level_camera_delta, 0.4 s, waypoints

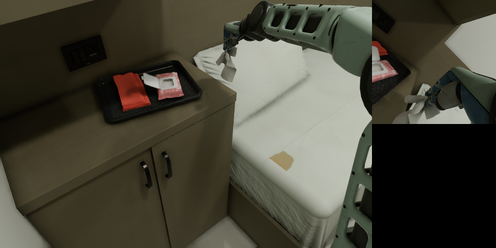R 110 427 836, -15 93 32, -39 -36 85, 0, tips 12 33 105, 20 39 104, 5 41 107, -9 36 47, -18 35 43. Camera 1481, -4 67 74, 100 5 0

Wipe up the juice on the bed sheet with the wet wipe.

R599525491495495498500t506533481i495486493m498482488r500499500l501499500
